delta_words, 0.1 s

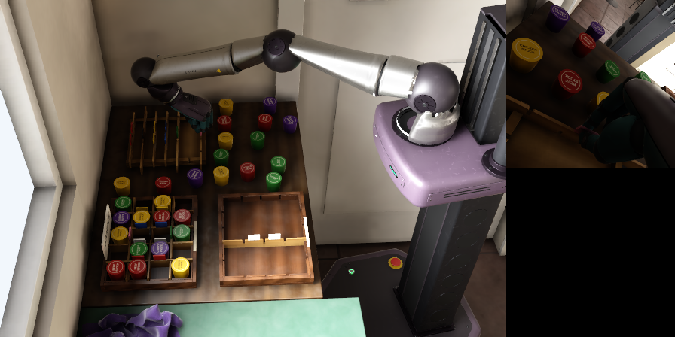R -140 1238 1342, 4 100 0, 100 -4 -1, 0, tips 15 41 124, 16 53 125, 6 44 69, -10 40 61, -21 40 56. Base. Camera 1287, 0 72 69, 100 0 0

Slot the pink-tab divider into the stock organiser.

R up 16t503522490i505476488m500500498r500500498l500500498 B500500500
